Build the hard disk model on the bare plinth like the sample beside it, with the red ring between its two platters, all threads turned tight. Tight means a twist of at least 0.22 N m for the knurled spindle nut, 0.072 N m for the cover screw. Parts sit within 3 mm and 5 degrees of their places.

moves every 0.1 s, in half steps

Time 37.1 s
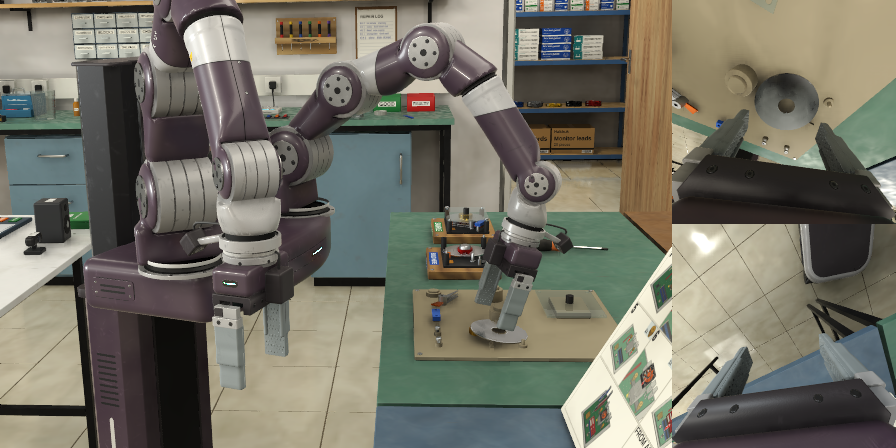C513 R477597491500600499540501592094e458487532 L564621599471596503520509402094e541513617

L481524501
L480530499
L486526500
L490516502
L497506502
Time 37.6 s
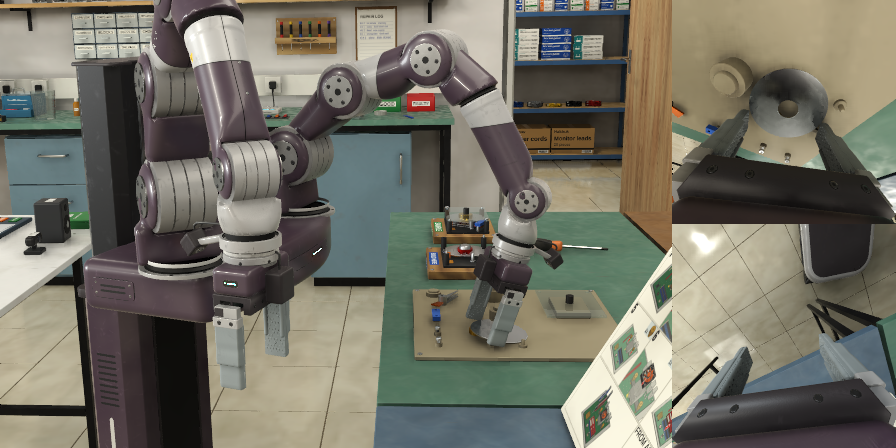C513 R477597491500600499540501592094e458487532 L560628599471596503520509402094e541515615

L505500504
L510500503
L507500503
L502500503
hold
hold
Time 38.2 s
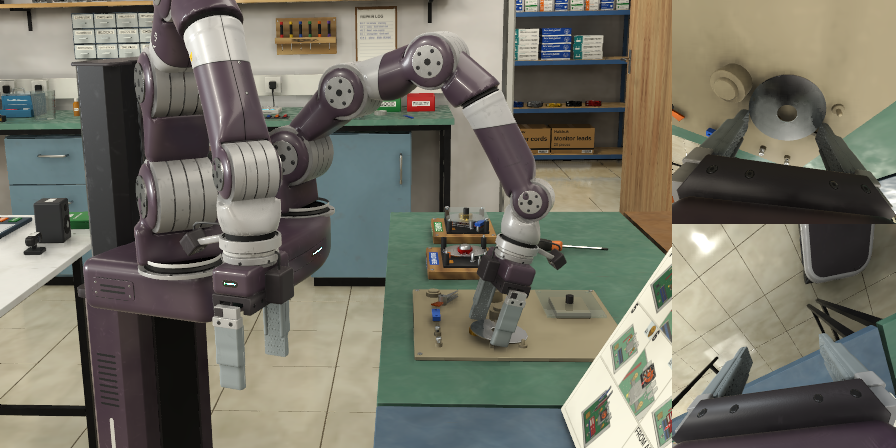C513 R477597491500600499540501592094e458487532 L562628600471596503520509402094e542516615

L500500503502500499496
hold
L498500501500500500496
hold
hold
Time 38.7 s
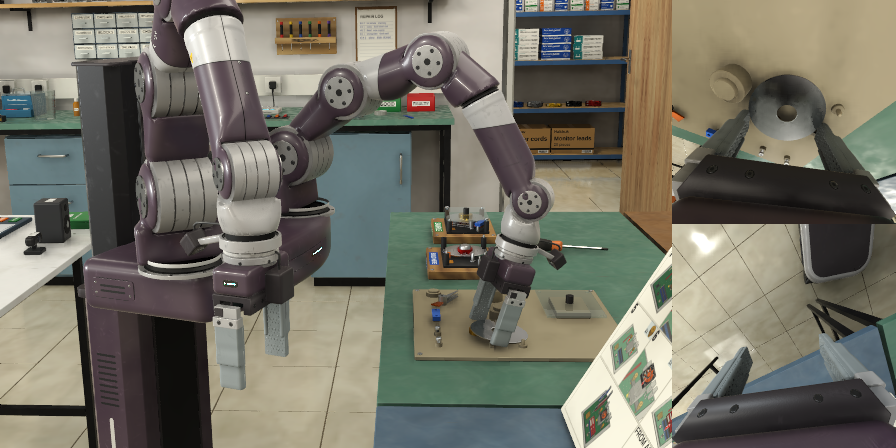C513 R477597491500600499540501592094e458487532 L562628599471596503520509402092e542516615

hold
L504486502
L507474503
L506466501
L503464505502498499500
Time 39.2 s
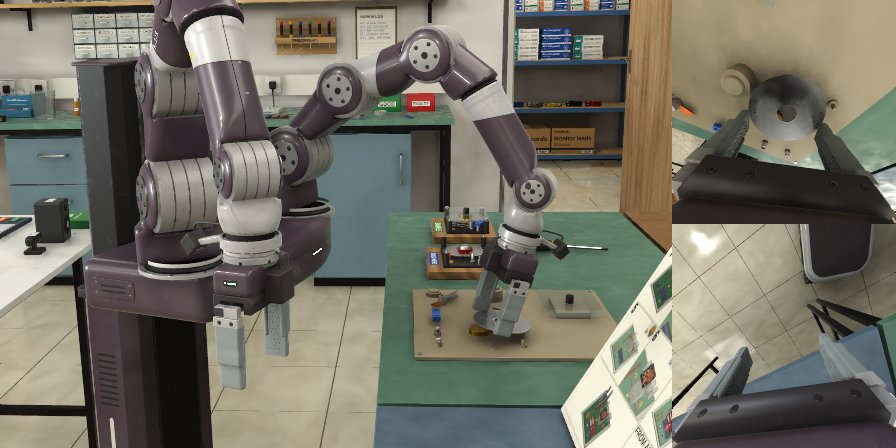C513 R477597491500600499540501592094e458487532 L563623600471596503520509402092e541514616

L504460524502488496500
L503458547502476496500
L502468577504472495500
L503480598503472493500
L504490610503472493500
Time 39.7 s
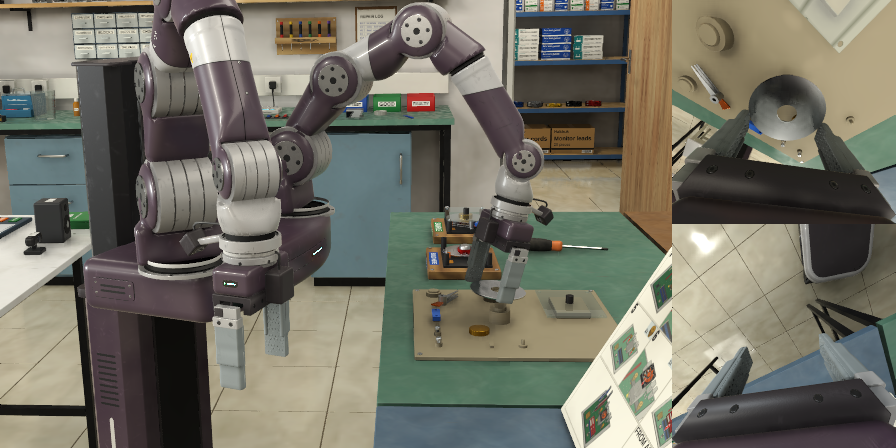C513 R477597491500600499540500592094e458487532 L564615617476597499542509409092e537505627

L503494613504472495500
L502496611504472495500
L504496610504472495500
L503496613504472495500
L503496613504472495500
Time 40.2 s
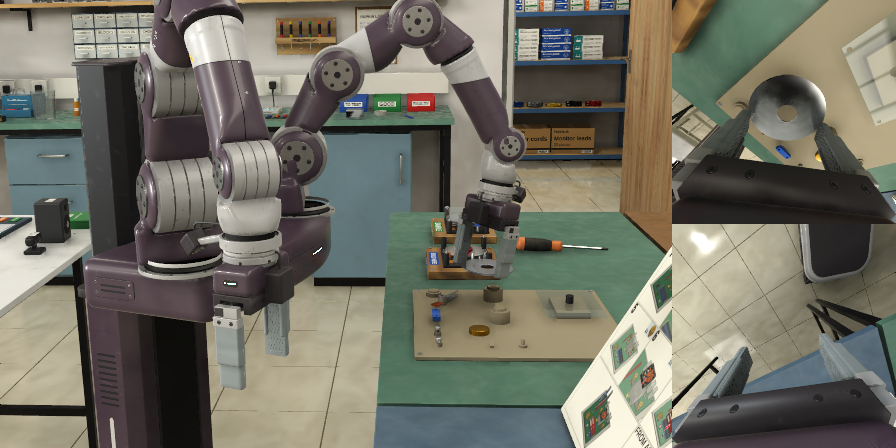C513 R477597491500600499540500592094e458487532 L565614646481598494564508424092e536501646

L502494611504472495500
L503494613504470495500
L502496611502470496500
L502496611502472496500
L504494610502472496500
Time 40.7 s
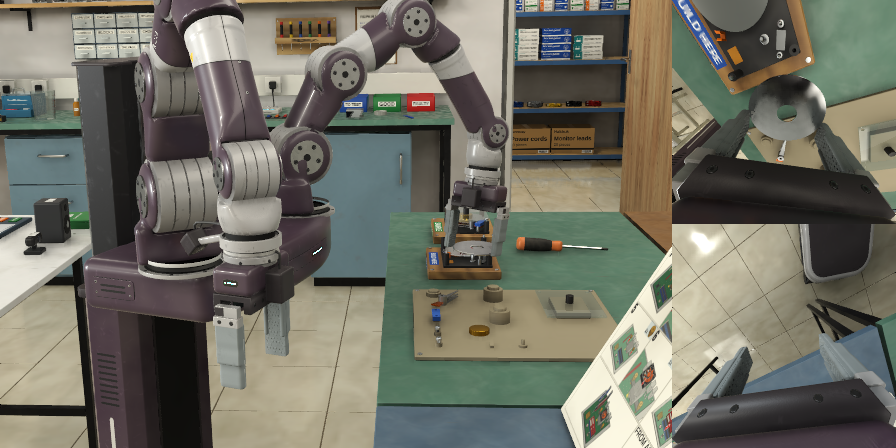C513 R477597491500600499540501592094e458487531 L566613675487599491583505444092e533501663

L503494613501472494500
L503496613499470496500
L502498611500470497500
L502504604500472497500
L501514589500472497500
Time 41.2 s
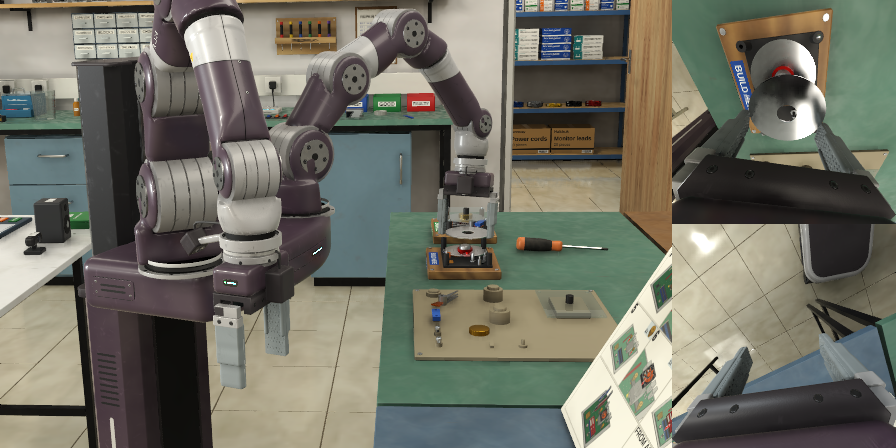C513 R477597491500600499540501592094e458487531 L566613701493599487594502465092e531507679

L503526557499470498500
L502532528498472497500
L500522510499484498500
L498506501502494499500
hold
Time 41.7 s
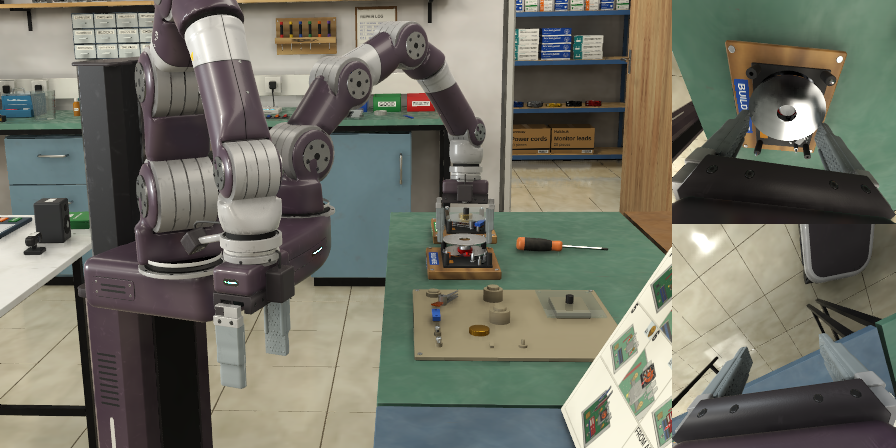C513 R477597491500600499540501592094e458487532 L567619709497599485599501484092e532512686

L499498498
hold
hold
L499498498
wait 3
L500506500
L501514502
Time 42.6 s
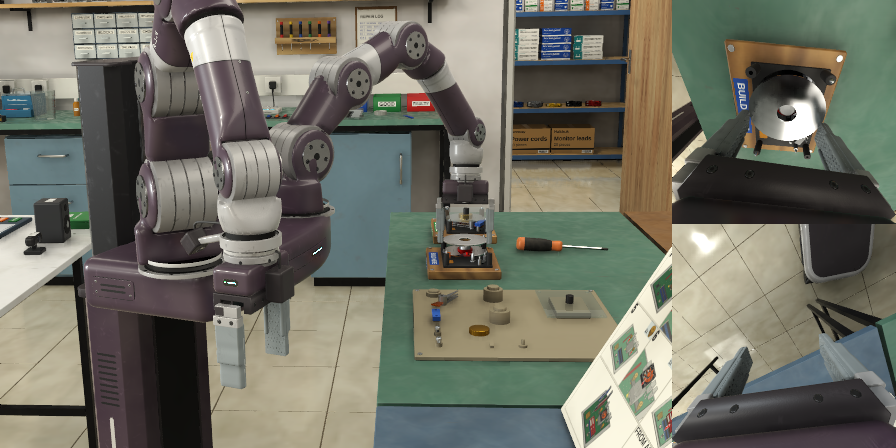C513 R477597491500600499540501592094e458487532 L567619709497599485599501483092e532513686

L500514500
L499512498
L498510497
L498510497
hold
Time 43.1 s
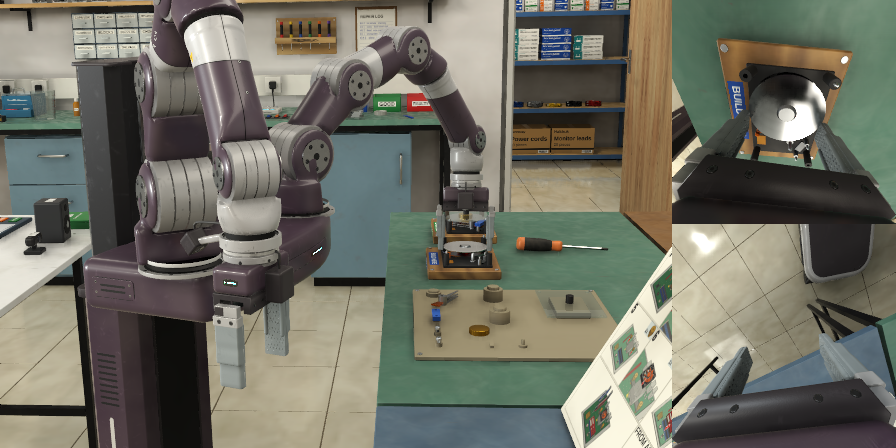C513 R477597491500600499540501592094e458487532 L567623709497599485599501484092e533515687

hold
hold
L497500500500500500510
hold
L498496497
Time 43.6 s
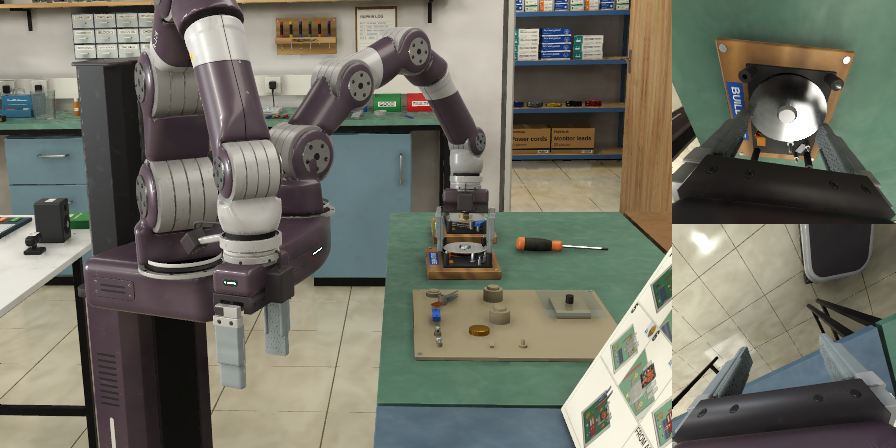C513 R477597491500600499540501592094e458487532 L567624709497599485599501484094e533515687

L499492491
L498492490
hold
hold
hold
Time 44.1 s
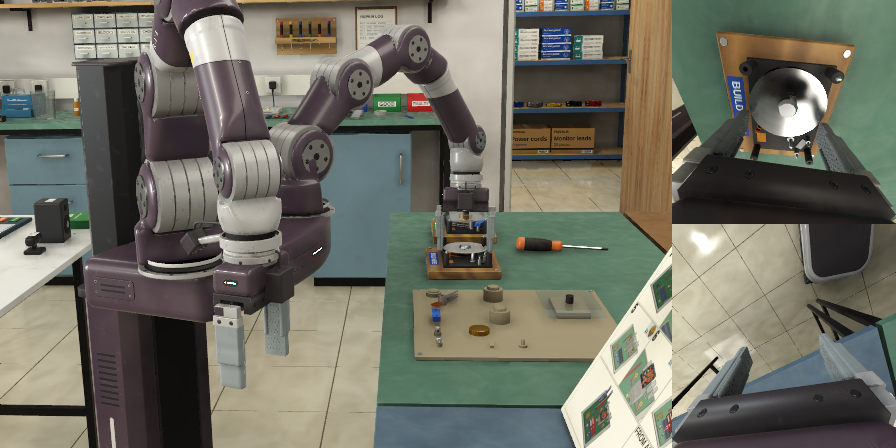C513 R477597491500600499540501592094e458487532 L567623707497599485599501484094e533514686

L498478501
L498458497500496500496
L496446473503484500500
L493450444505470504496
L492466415505462504500
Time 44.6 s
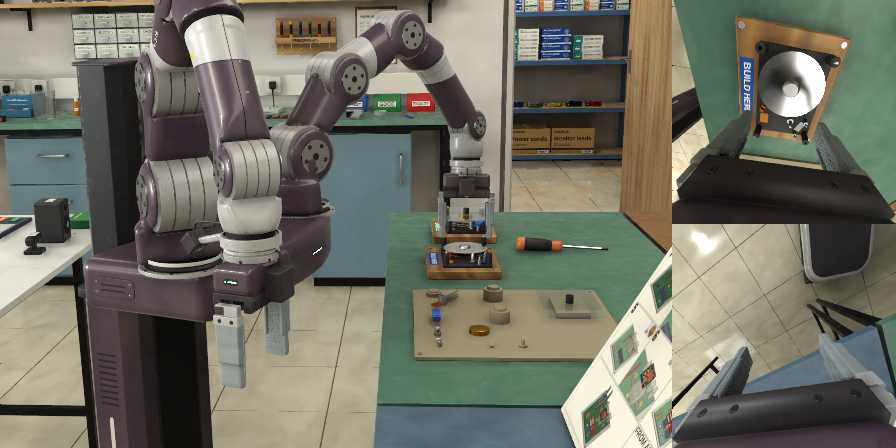C513 R477597491500600499540501592094e458487532 L566613702497599487600502495086e530506680

L490486395503460505496
L490500388503460505500
L489504386503458505496
L490506388502460503500
L489506383502460503496
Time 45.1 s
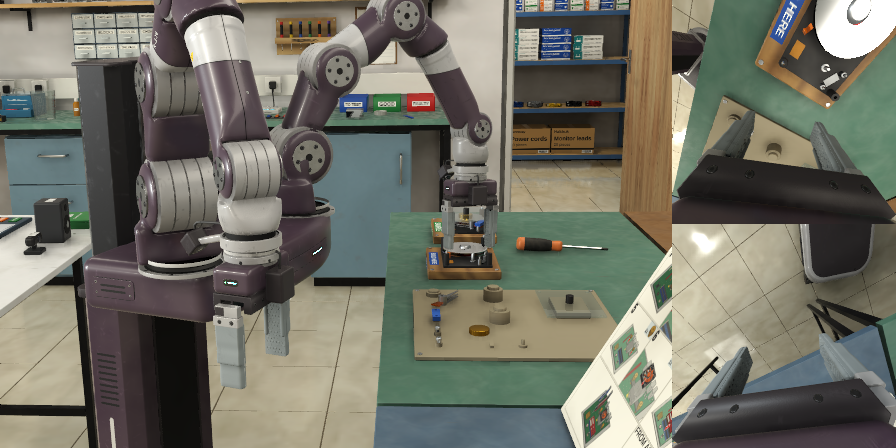C513 R477597491500600499540501592094e458487532 L564613673498600491595505532078e528498663

L487506384502460503500
L487504384504460502496
Re500502500 L489504386503460500500e506490435
L489506386501460502496
L489506386501460502500
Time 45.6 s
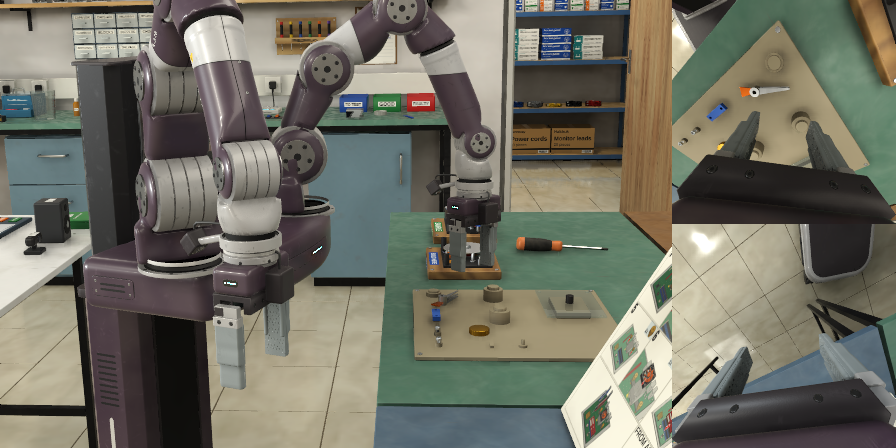C513 R477597491500600499540501592094e458487532 L562614643498600496576504564066e529495645

L489506386501460502496
L489506386500460500500
L490506388500460500496
L490508392500460500500
L490514405503460500496
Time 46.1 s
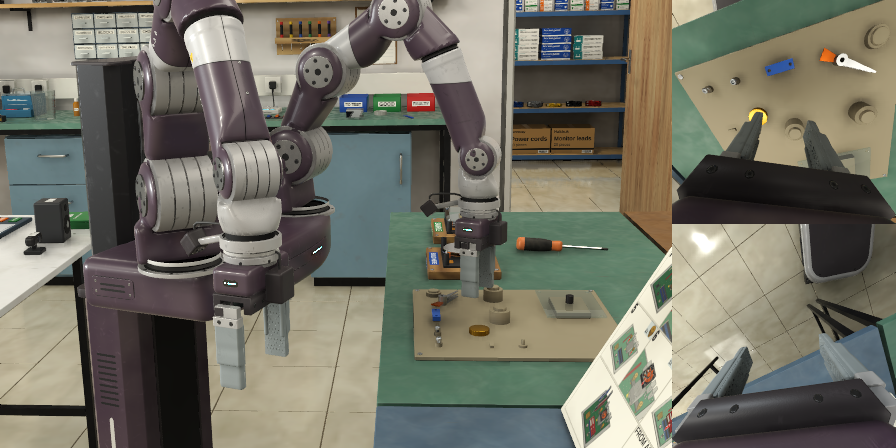C513 R477597491500600499540501592094e458487532 L560616614499600499548501588058e529497626

L492522432502460499500
L496528463500462500496
L497520485500476500500
L498508497499492498496
hold
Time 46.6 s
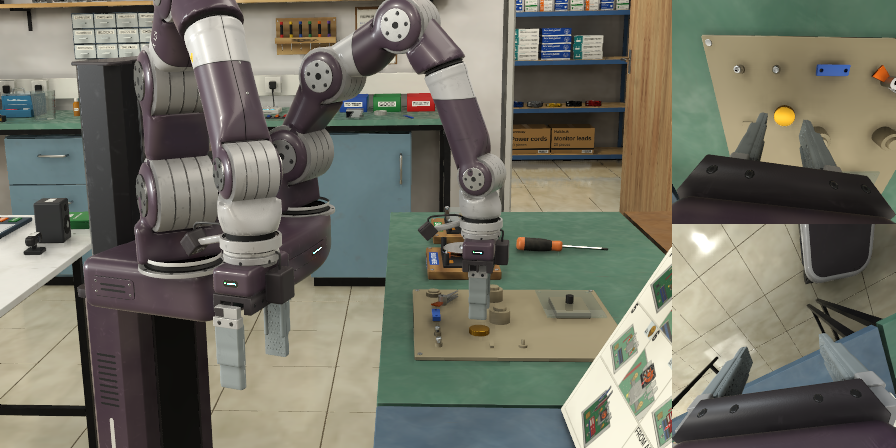C513 R477597491500600499540501592094e458487532 L559621604500600502524499597046e530502618

L498498501498500501500
hold
hold
L501512502500496500500
L500526503500490500500
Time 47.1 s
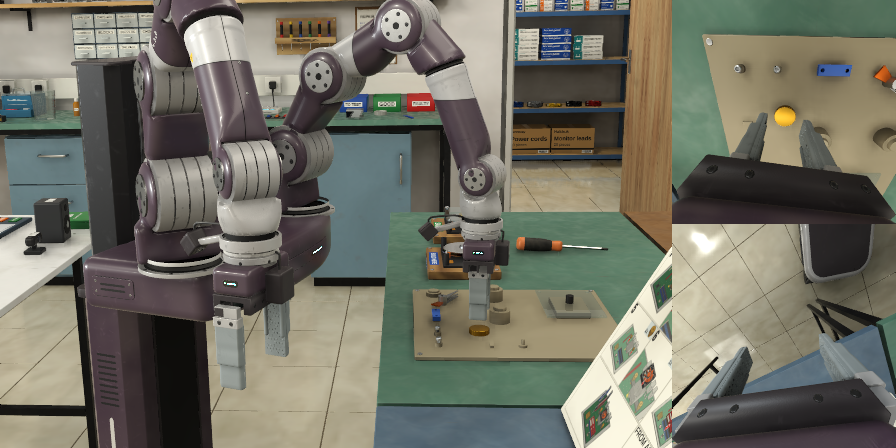C513 R477597491500600499540501592094e458487532 L559622603499600501523499597046e531503618

L500532503500488500500
L500530503500488500500
L498522501
L498514501
L498506501
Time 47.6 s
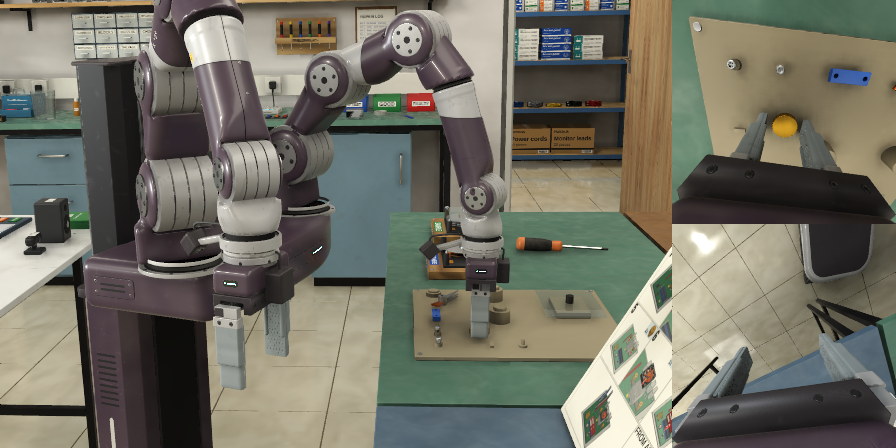C513 R477597491500600499540501592094e458487532 L559629604499600501515499599046e535508616

hold
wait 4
L498500504
hold
hold
hold
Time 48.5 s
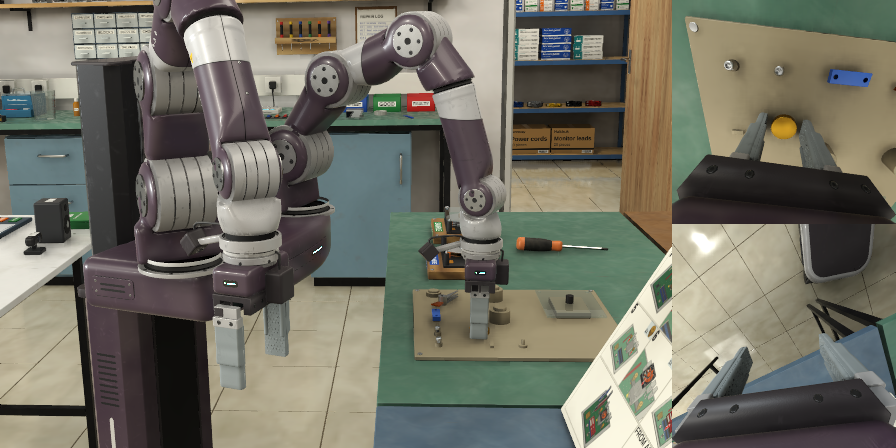C513 R477597491500600499540501592094e458487532 L559630604499600501515499599046e535508616

L500498500499500498493
hold
L498498501500500500493
hold
L500498503500500500493
